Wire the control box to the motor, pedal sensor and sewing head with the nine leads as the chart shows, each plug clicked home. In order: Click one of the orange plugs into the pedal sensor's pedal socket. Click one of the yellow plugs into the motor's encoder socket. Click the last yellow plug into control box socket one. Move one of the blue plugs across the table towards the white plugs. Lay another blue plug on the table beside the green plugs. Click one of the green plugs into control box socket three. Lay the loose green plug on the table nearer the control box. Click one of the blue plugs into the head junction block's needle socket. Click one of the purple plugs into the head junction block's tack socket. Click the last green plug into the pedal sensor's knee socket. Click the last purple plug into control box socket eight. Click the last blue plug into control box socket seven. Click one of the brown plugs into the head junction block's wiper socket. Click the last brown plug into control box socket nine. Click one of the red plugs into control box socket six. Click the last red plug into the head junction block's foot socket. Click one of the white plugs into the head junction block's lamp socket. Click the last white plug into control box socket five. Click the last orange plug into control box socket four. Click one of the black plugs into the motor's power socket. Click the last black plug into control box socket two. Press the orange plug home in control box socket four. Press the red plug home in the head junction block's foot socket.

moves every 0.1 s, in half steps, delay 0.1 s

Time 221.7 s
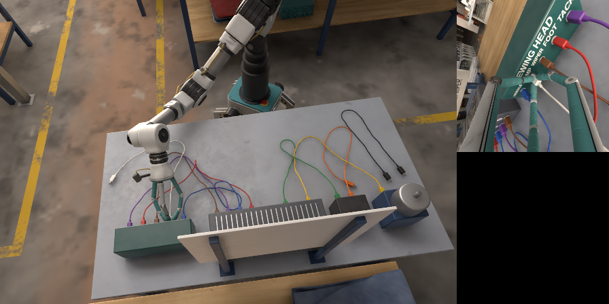C561 R439744318509563423492578562008t500497697i510509698m489509698e453738453

R500496512t500501500i500501500m500501500
Rt500501499i501502500m499502500
R499496510t500500499i501502500m499503500
Rt500499499i501502499m499502499
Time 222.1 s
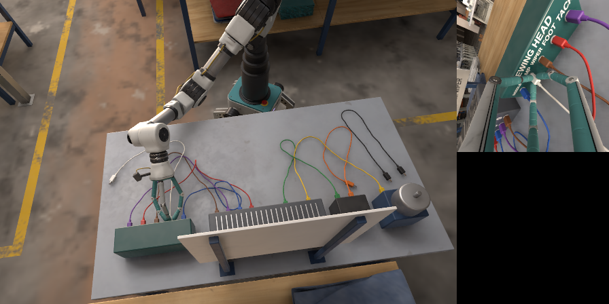C561 R439744319509562422492578562011t500494697i512508699m487509699e453739454

R500494507t500492501i504504500m496504500
R501490506t500487501i505503500m493503500
R501482509t500488502i504501501m494502501
R499466519i501498501m498499501
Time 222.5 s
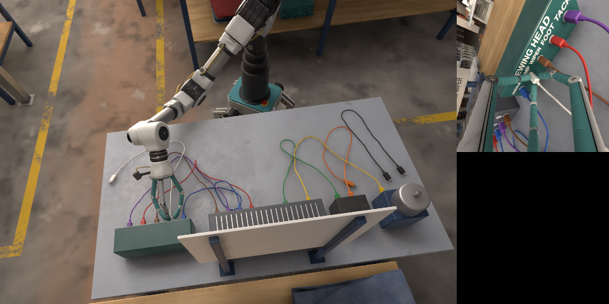C561 R439744320509563423492578562024t500487698i516512699m483512699e453739455

R495450535i500498501m502498501
R493434562t500499501i500499500
R489428588m502498500e480502533
R488438598
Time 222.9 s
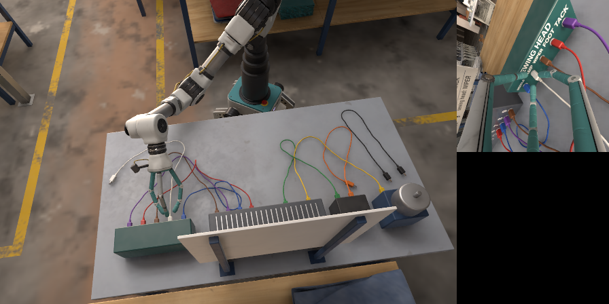C561 R438737325509562422492578562028t500480699i517510700m482511700e450738457

R489454592
R493474562
hold
hold
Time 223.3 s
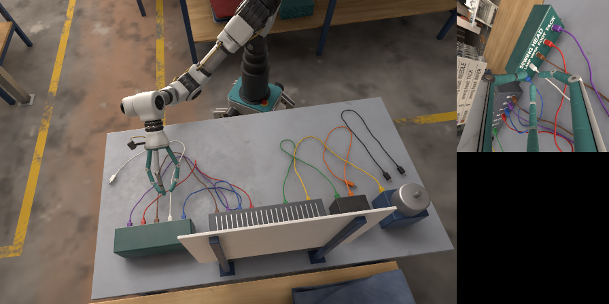C561 R436729340509562422492578562028t500479700i517511699m482510700e447740465

hold
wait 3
R501498502
hold
hold
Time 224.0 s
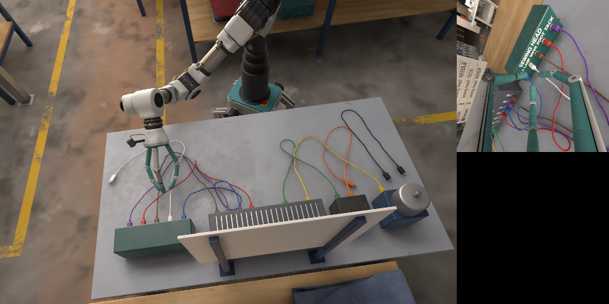C561 R436729341509563423492578562028t500479700i518511699m482510700e447740465

R501498502e494494501
Re479482515
Re462468527
Re455458534
Re454454536
